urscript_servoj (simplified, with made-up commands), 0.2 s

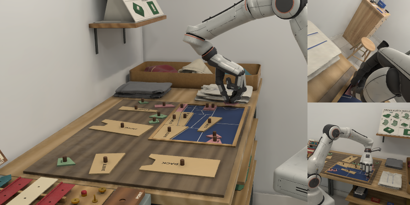R joints 3 24 90 -64 118 104, 533 -134 55, -1 -2 -100, -79 -61 2, 2, tips 22 54 176, 34 78 178, 9 78 178, -14 58 89, -30 57 80. Torso joints 347. Base. Camera -323 1276 503, 65 -71 -27, -75 -66 -3
servoj([0.0552, 0.4138, 1.5781, -1.1199, 2.0625, 1.8081])
rq_move(251)
set_thumb([0.022, 0.054, 0.176])
set_index([0.034, 0.078, 0.178])
set_middle([0.009, 0.078, 0.178])
set_ring([-0.014, 0.058, 0.089])
set_little([-0.030, 0.057, 0.080])
set_torso([0.347])
set_base([0.000, 0.000, 0.0000])

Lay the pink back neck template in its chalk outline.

servoj([0.0513, 0.4222, 1.5928, -1.1071, 2.0333, 1.8366])
rq_move(255)
set_thumb([0.022, 0.056, 0.176])
set_index([0.034, 0.075, 0.178])
set_middle([0.009, 0.076, 0.178])
set_ring([-0.014, 0.058, 0.088])
